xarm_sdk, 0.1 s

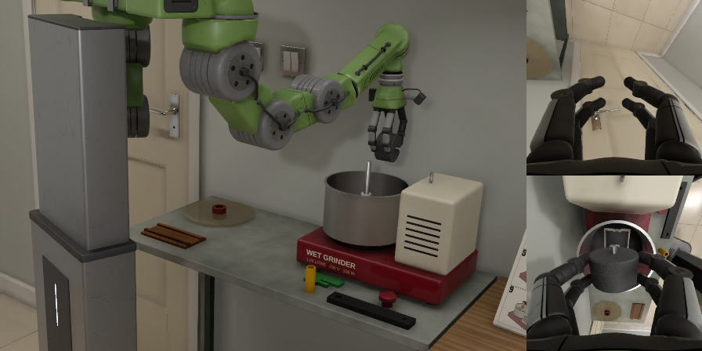R 659 -90 338, 3 -2 -100, -93 -38 -2, 64, tips 18 -41 146, 18 40 146, -18 40 146, -18 -41 146. L 259 667 385, 15 40 -91, -51 81 27, 26, tips 19 21 147, 18 -21 147, -18 -21 147, -18 21 147. Base. Camera -639 -1288 784, 58 76 -30, 80 -60 3
right.set_servo_cartesian([658.6, -90.1, 338.0, -178.7, -1.5, -67.9])
right.set_gripper_position(432)
right.move_thumb(18.1, -40.5, 146.1)
right.move_index(18.4, 39.6, 146.1)
right.move_middle(-18.4, 39.9, 146.3)
right.move_ring(-18.4, -40.5, 146.3)
left.set_servo_cartesian([259.4, 666.6, 384.9, 163.2, 18.9, -153.4])
left.set_gripper_position(175)
left.move_thumb(18.5, 20.9, 146.6)
left.move_index(18.4, -21.0, 146.8)
left.move_middle(-18.4, -20.8, 146.7)
left.move_ring(-18.4, 20.5, 146.6)
base.move(0.0, 0.0, 0.0)

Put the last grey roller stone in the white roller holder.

right.set_servo_cartesian([658.3, -97.9, 287.2, -180.0, -2.5, -71.0])
right.set_gripper_position(331)
right.move_thumb(18.2, -2.6, 133.8)
right.move_index(18.4, -13.4, 123.4)
right.move_middle(-18.4, -14.1, 123.5)
right.move_ring(-18.4, 13.6, 123.5)
left.set_servo_cartesian([259.2, 667.3, 384.5, 163.3, 18.9, -153.3])
left.set_gripper_position(178)
left.move_thumb(18.5, 21.2, 146.7)
left.move_index(18.4, -21.3, 146.9)
left.move_middle(-18.4, -21.2, 146.8)
left.move_ring(-18.4, 20.7, 146.9)
